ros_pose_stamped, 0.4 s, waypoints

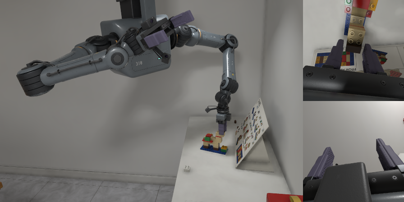R 583 -264 807, 97 -3 23, 6 -93 -36, 94. L 222 376 141, 0 0 -100, -36 93 0, 42. Base. Camera 1076 -701 848, -78 53 -34, 59 80 -10
right_pose: {position: {x: 0.5831, y: -0.2643, z: 0.8074}, orientation: {x: -0.608, y: 0.126, z: -0.771, w: 0.138}}
right_gripper: {position: 0.0940}
left_pose: {position: {x: 0.2216, y: 0.3759, z: 0.1407}, orientation: {x: -0.185, y: 0.983, z: -0.002, w: 0.000}}
left_gripper: {position: 0.0421}
base: {forward: 0.0000, left: 0.0000, turn_left: 0.000}

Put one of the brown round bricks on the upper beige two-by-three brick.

right_pose: {position: {x: 0.5831, y: -0.2643, z: 0.8076}, orientation: {x: -0.608, y: 0.126, z: -0.771, w: 0.138}}
left_pose: {position: {x: 0.2195, y: 0.3801, z: 0.1530}, orientation: {x: -0.183, y: 0.983, z: -0.002, w: 0.000}}
left_gripper: {position: 0.0435}
base: {forward: 0.0000, left: -0.0003, turn_left: 0.000}
